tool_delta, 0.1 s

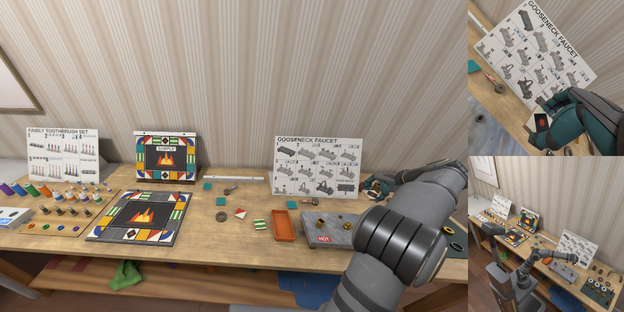R 507 433 399, 1 100 2, 5 -2 100, 39, tips 13 14 104, 18 65 105, 3 66 106. Base. Camera 615, 0 55 83, 100 0 0

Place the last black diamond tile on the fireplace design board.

R569500501500500500485t501518496i499489498m500493499 B500500500
